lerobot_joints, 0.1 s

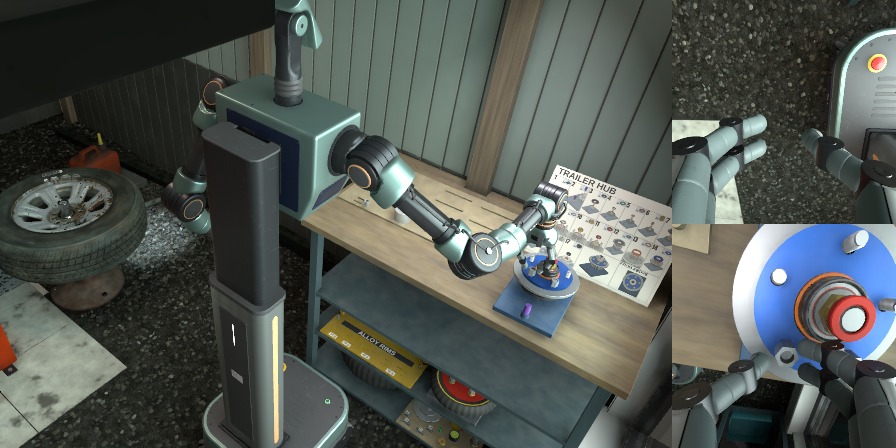R joints 13 54 83 49 -97 66, 460 -572 994, 3 -8 -100, 30 -95 8, 23, tips 0 -21 146, 12 19 146, -12 19 147. L joints -32 8 72 0 -41 89, 105 331 594, -2 12 -99, -8 -99 -12, 30, tips 0 24 145, 12 -23 147, -12 -23 147. Torso joints 821. Base. Camera -843 -798 2028, 64 45 -62, 61 -79 6
{"right_j1.pos": 13.2, "right_j2.pos": 54.4, "right_j3.pos": 83.2, "right_j4.pos": 48.8, "right_j5.pos": -97.1, "right_j6.pos": 65.9, "right_grip.pos": 18, "right_thumb_x.pos": 0.0, "right_thumb_y.pos": -20.6, "right_thumb_z.pos": 145.7, "right_index_x.pos": 11.5, "right_index_y.pos": 19.2, "right_index_z.pos": 146.4, "right_middle_x.pos": -11.5, "right_middle_y.pos": 19.4, "right_middle_z.pos": 146.9, "left_j1.pos": -32.1, "left_j2.pos": 8.4, "left_j3.pos": 72.1, "left_j4.pos": 0.3, "left_j5.pos": -41.2, "left_j6.pos": 89.4, "left_grip.pos": 23, "left_thumb_x.pos": 0.0, "left_thumb_y.pos": 24.0, "left_thumb_z.pos": 145.4, "left_index_x.pos": 11.5, "left_index_y.pos": -22.7, "left_index_z.pos": 146.7, "left_middle_x.pos": -11.5, "left_middle_y.pos": -22.7, "left_middle_z.pos": 146.7, "t1.pos": 821.0, "forward.pos": 0.0, "left.pos": 0.0, "turn_left.pos": 0.0}

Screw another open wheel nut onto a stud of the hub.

{"right_j1.pos": 10.7, "right_j2.pos": 57.0, "right_j3.pos": 83.9, "right_j4.pos": 53.2, "right_j5.pos": -93.4, "right_j6.pos": 38.7, "right_grip.pos": 18, "right_thumb_x.pos": 0.0, "right_thumb_y.pos": -20.6, "right_thumb_z.pos": 145.5, "right_index_x.pos": 11.5, "right_index_y.pos": 18.7, "right_index_z.pos": 146.3, "right_middle_x.pos": -11.5, "right_middle_y.pos": 18.6, "right_middle_z.pos": 146.9, "left_j1.pos": -32.1, "left_j2.pos": 8.4, "left_j3.pos": 72.1, "left_j4.pos": 0.3, "left_j5.pos": -41.2, "left_j6.pos": 89.4, "left_grip.pos": 24, "left_thumb_x.pos": 0.0, "left_thumb_y.pos": 24.3, "left_thumb_z.pos": 145.5, "left_index_x.pos": 11.5, "left_index_y.pos": -23.0, "left_index_z.pos": 146.8, "left_middle_x.pos": -11.5, "left_middle_y.pos": -23.0, "left_middle_z.pos": 146.8, "t1.pos": 821.0, "forward.pos": 0.1, "left.pos": 0.0, "turn_left.pos": 0.0}
